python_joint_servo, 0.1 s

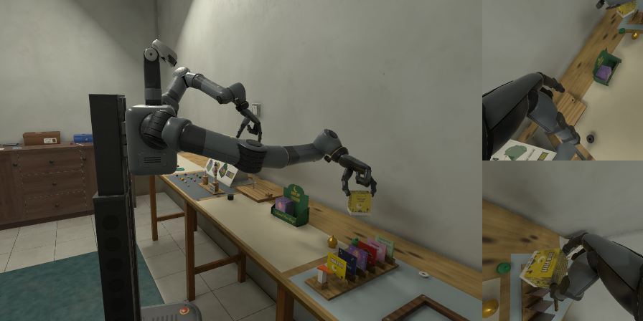R joints 65 39 -57 60 22 -89 50, 742 -346 204, -18 -49 -85, 88 -47 9, 39, tips 18 10 121, 27 87 122, 6 45 63, -14 43 57. L joints 143 82 -124 136 99 -60 68, 471 139 336, -21 2 -98, -97 8 21, 60, tips 17 6 124, 28 -98 125, 6 -44 74, -13 -40 66. Torso joints 664. Base. Camera 115 -1160 518, 23 95 -21, 97 -24 2
right.servo_j([1.130, 0.674, -0.998, 1.046, 0.382, -1.553, 0.879])
right.gripper.move(0.039)
right.move_thumb(0.018, 0.010, 0.121)
right.move_index(0.027, 0.087, 0.122)
right.move_middle(0.006, 0.045, 0.063)
right.move_ring(-0.014, 0.043, 0.057)
left.servo_j([2.496, 1.433, -2.161, 2.375, 1.726, -1.041, 1.186])
left.gripper.move(0.060)
left.move_thumb(0.017, 0.006, 0.124)
left.move_index(0.028, -0.098, 0.125)
left.move_middle(0.006, -0.044, 0.074)
left.move_ring(-0.013, -0.040, 0.066)
torso.move(0.664)
base.move(0.000, 0.000, 0.000)

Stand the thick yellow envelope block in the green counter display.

right.servo_j([1.056, 0.768, -0.965, 1.245, 0.375, -1.538, 0.835])
right.gripper.move(0.024)
right.move_thumb(0.018, 0.022, 0.119)
right.move_index(0.026, 0.068, 0.120)
right.move_ring(-0.013, 0.043, 0.057)
left.servo_j([2.498, 1.433, -2.160, 2.377, 1.726, -1.042, 1.188])
left.gripper.move(0.061)
